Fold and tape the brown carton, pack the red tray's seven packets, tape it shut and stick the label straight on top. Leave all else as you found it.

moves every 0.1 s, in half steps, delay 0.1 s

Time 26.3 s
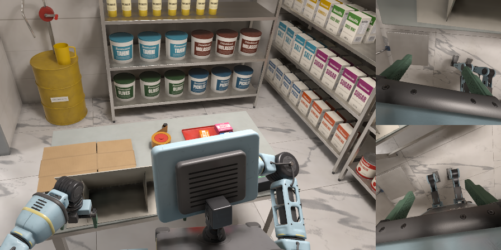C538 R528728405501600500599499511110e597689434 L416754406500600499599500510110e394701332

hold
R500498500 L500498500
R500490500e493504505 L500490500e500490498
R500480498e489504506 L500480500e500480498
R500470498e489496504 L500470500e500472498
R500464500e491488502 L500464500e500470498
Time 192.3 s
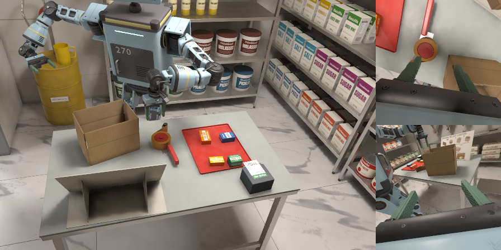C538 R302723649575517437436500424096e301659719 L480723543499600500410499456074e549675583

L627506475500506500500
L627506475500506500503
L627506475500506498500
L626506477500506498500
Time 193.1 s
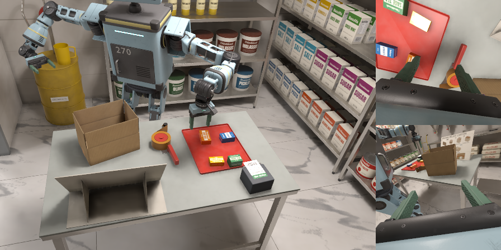C538 R302723649575517437436500424096e301659719 L536726531499600500407499464077e567669603

L626506477500506498500
L625508475498506498504e500494500
L616516477498506500500
L604524479500506500500
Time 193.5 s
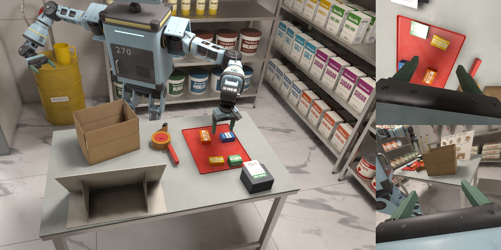C538 R302723649575517437436500424096e301659719 L563728526499600500405499468082e568668602

L581548483500508498500
L555572488498508498500
L528600493498506498500
L509612496500506498500
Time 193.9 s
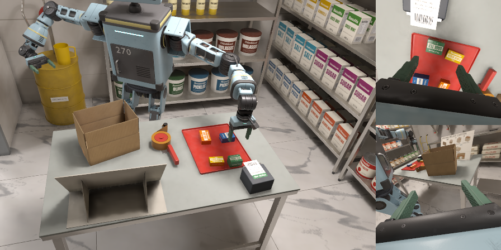C538 R302723649575517437436500424096e301659719 L579740523499600500404499473082e563674597

L498574498
L498526500
hold
hold
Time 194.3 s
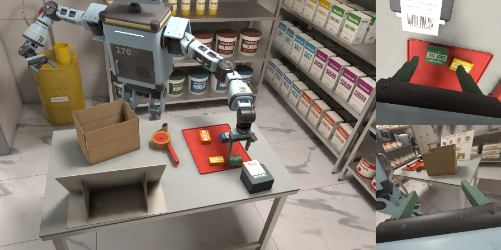C538 R302723649575517437436500424096e301658719 L579753523500600500403500476082e560678595

hold
hold
L498500498
hold
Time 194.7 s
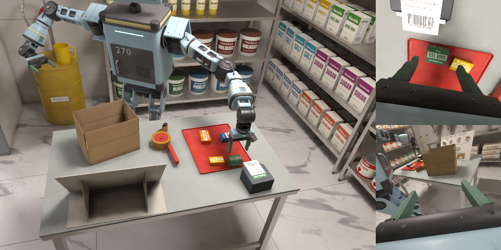C538 R302723649575517437436500424096e301659719 L579753523500600500403500476082e560678595

L498500500
hold
hold
L500536502
